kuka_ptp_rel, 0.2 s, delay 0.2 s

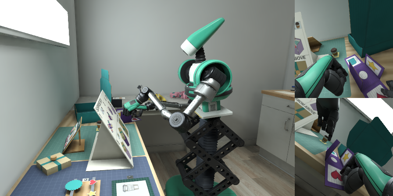R joints -13 17 -3 122 20 -26 -5, 492 -187 10, 58 14 -81, 78 18 59, 0, tips 21 44 80, 17 47 124, 6 44 74, -10 40 66, -22 38 59. L joints 43 12 -54 106 2 -86 87, 522 -59 69, 18 -39 -90, -93 -37 -2, 0, tips 21 -44 81, 17 -48 125, 6 -44 74, -10 -40 66, -22 -38 60. Torso joints 218. Base. Camera 470 1225 454, -6 -98 -20, -100 6 2

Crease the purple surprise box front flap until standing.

L: PTP_REL {A1 0.23, A2 3.37, A3 -1.74, A4 -0.29, A5 -1.47, A6 7.31, A7 -3.60}
